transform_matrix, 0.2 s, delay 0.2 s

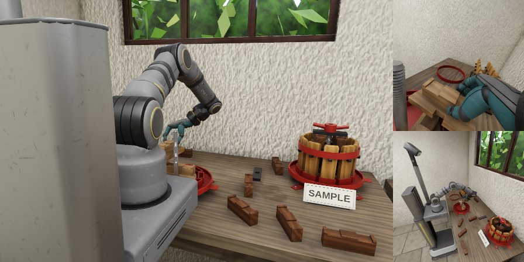R 465 120 142, -49 11 -86, 4 99 11, 22, tips 12 21 104, 19 56 105, 4 55 105. Base. Camera -389 -309 444, 90 34 -26, 36 -93 0
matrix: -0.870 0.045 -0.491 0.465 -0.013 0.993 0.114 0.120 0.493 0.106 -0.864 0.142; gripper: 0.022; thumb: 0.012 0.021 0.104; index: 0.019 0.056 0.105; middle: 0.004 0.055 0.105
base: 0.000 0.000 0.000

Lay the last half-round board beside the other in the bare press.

matrix: -0.677 -0.601 -0.424 0.387 -0.571 0.793 -0.212 0.130 0.464 0.099 -0.880 0.142; gripper: 0.007; thumb: 0.016 0.051 0.092; index: 0.018 0.041 0.100; middle: 0.004 0.041 0.099
